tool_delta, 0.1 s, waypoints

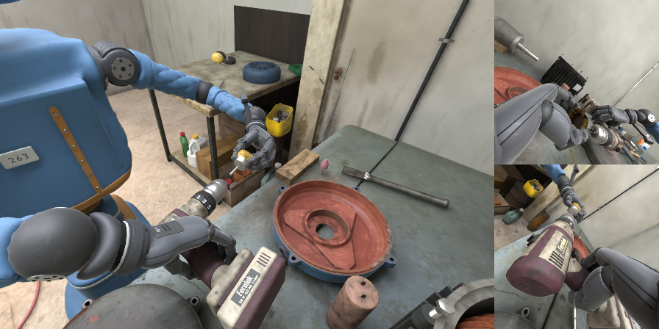R -67 386 198, 35 93 -11, 70 -18 69, 19, tips 16 29 122, 25 63 123, 6 66 125, -15 75 121. L -2 350 442, -58 10 -81, -81 10 58, 33, tips 17 -22 123, 26 -71 124, 6 -71 124, -14 -43 56. Camera 1352, 1 64 77, 100 -1 0

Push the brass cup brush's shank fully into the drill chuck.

R499501494499500500485t506535486i498480493m500489495r500493499 L494500516500503500486t506459483i498523493m500521492r500500500
